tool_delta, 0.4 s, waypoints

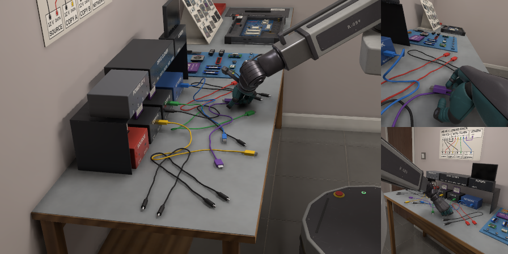R 116 779 1680, -45 88 16, 39 4 92, 13, tips 17 26 104, 17 71 105, 6 36 86, -8 31 78, -18 32 70. Base. Camera 777, -2 46 89, 100 4 0

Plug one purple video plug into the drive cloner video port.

R501498505502500500495t500504500i500496501m500500501r500500499l500500500 B500500500
